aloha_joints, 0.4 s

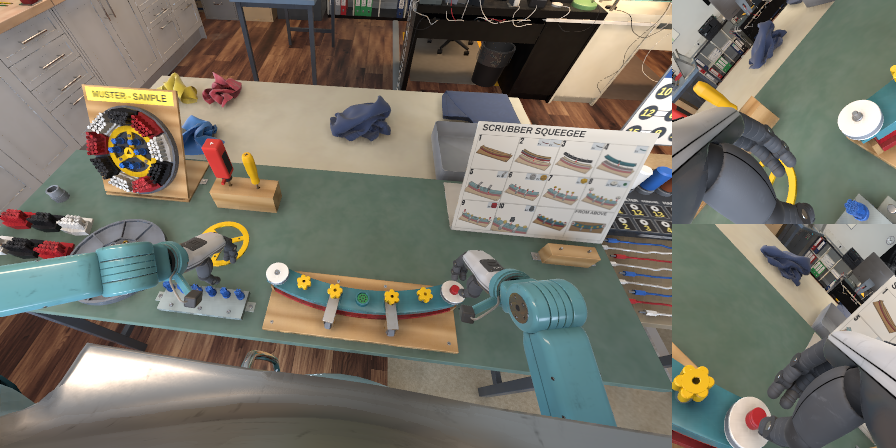R joints -11 14 -6 124 8 -70 8, 370 -225 118, 4 0 -100, 99 11 4, 18, tips 15 30 124, 24 63 125, 6 64 125. L joints 14 74 -55 129 13 -48 65, 331 294 128, 0 0 -100, -98 18 0, 38, tips 15 -20 124, 23 -73 125, 7 -73 125. Torso joints 475. Base. Camera 96 10 681, 57 8 -82, 14 -99 0
[0.237, 1.298, -0.960, 2.246, 0.231, -0.832, 1.128, 0.40, 0.015, -0.020, 0.124, 0.023, -0.073, 0.125, 0.007, -0.073, 0.125, -0.188, 0.248, -0.112, 2.169, 0.138, -1.229, 0.134, 0.19, 0.015, 0.030, 0.124, 0.024, 0.063, 0.125, 0.006, 0.064, 0.125, 0.475, 0.000, 0.000, 0.000]

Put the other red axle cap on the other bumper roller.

[0.236, 1.297, -0.961, 2.245, 0.231, -0.832, 1.128, 0.40, 0.015, -0.020, 0.124, 0.023, -0.073, 0.125, 0.007, -0.073, 0.125, -0.185, 0.250, -0.103, 2.175, 0.142, -1.242, 0.138, 0.22, 0.015, 0.028, 0.124, 0.024, 0.066, 0.125, 0.006, 0.066, 0.125, 0.475, 0.000, 0.000, 0.000]
